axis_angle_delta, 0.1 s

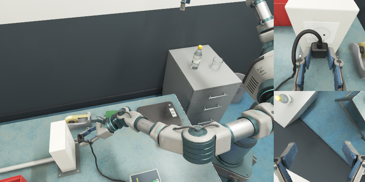R 553 -270 1196, 0 0 -100, 0 100 0, 96. L 703 547 894, 67 56 -48, 64 -77 0, 35. Base. Camera 317 835 1650, 29 -63 -72, -90 -44 2

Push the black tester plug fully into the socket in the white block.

right position: 0.0 0.0 0.0; rotation: 0.75 -0.66 -0.04 0.1
left position: 0.8 0.3 -0.1; rotation: 0.77 0.45 0.46 1.1; gripper: 2.6
base: 0.0 0.0 0.0
